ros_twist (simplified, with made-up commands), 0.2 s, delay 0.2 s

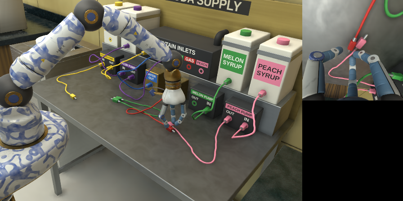R 523 -302 46, 0 -14 -99, 97 -25 4, 21, tips 0 -36 146, 9 5 147, -8 5 147. Base. Camera -230 -817 648, 66 57 -49, 67 -74 4

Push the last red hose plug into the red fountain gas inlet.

twist: {linear: {x: 0.010, y: 0.094, z: -0.021}, angular: {x: -0.55, y: 0.11, z: 0.14}}
gripper: {position: 0.021}
thumb: {thumb_x: 0.000, thumb_y: 0.000, thumb_z: 0.000}
index: {index_x: 0.000, index_y: 0.000, index_z: 0.000}
middle: {middle_x: 0.000, middle_y: 0.000, middle_z: 0.000}
cmd_vel: {linear: {x: 0.000, y: 0.000}, angular: {z: 0.00}}
